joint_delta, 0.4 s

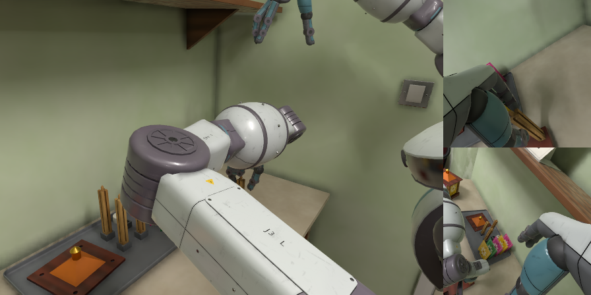R joints 28 123 43 84 134 -85 -12, 598 -418 1398, 0 0 -100, 82 57 0, 119, tips 21 -14 152, 30 130 154, 6 130 155. L joints 140 -6 -93 92 66 -91 100, 655 -338 965, 4 -1 -100, -100 -1 -4, 23, tips 22 -29 153, 23 -88 155, 9 -55 87. Torso joints 289. Base. Camera 283 417 1411, 48 -80 -37, -85 -53 4

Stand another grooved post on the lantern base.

Rt500500500i500500500 L502500502499501499498501t499501500i500500500m500501505 B500500500
